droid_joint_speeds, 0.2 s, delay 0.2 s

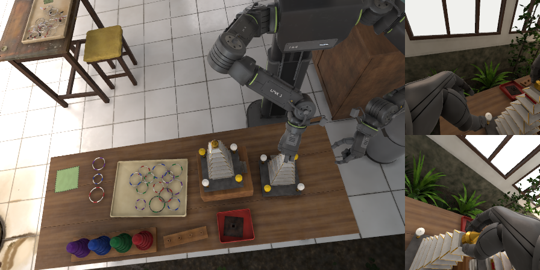R joints 120 26 -128 108 70 -67 107, 552 -118 1124, 0 0 -100, 93 -37 0, 18, tips 12 24 104, 20 54 105, 5 56 105, -9 36 47, -18 35 43. L joints 68 45 -74 110 50 -48 87, 557 43 1115, 2 -65 -76, -100 -3 0, 28, tips 12 -11 104, 12 -67 105, 5 -36 62, -8 -34 55, -18 -33 50. Torso joints 844. Base. Camera 892 -304 2073, -41 -13 -90, -1 99 -14

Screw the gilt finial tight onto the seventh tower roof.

[0.14, 0.06, 0.08, 0.00, 0.15, -0.04, -0.21, 0.71, 0.001, -0.011, 0.001, -0.001, 0.008, 0.000, -0.001, 0.008, 0.001, 0.000, 0.000, 0.000, 0.000, 0.000, 0.000, -0.23, -0.52, 0.22, 0.05, -0.69, -0.25, 0.77, 0.65, 0.000, 0.000, 0.000, 0.000, 0.000, 0.000, 0.000, 0.000, 0.000, 0.000, 0.000, 0.000, 0.000, 0.000, 0.000, 0.000, 0.000, 0.000, 0.00]
